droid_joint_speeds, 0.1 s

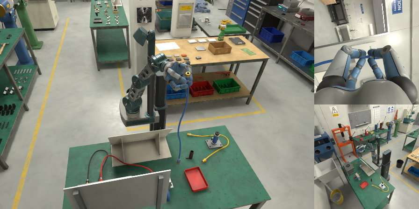R joints -83 -40 16 30 22 35 39, -114 667 755, -25 96 12, 81 14 57, 13, tips 0 -15 154, 17 0 156, 0 17 156, -17 0 156. Torso joints 567. Base. Camera 194 1364 1271, -19 -73 -66, -98 22 4

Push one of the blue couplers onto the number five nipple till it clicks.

[0.00, 0.00, 0.00, 0.00, 0.00, 0.00, 0.00, 1.00, 0.000, 0.000, 0.000, 0.000, 0.000, 0.000, 0.000, 0.000, 0.000, 0.000, 0.000, 0.000, 0.000, 0.000, 0.000, 0.00]
